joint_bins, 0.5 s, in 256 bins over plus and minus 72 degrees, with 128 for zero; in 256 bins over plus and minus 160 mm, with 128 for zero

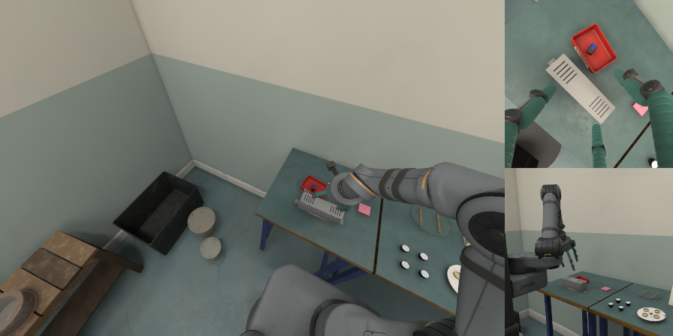R joints 68 -112 25 116 -42 25 160, 474 109 172, 40 9 -91, 91 -2 40, 100. Torso joints 777. Camera 7 205 805, 55 30 -78, 48 -88 0

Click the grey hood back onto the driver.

done
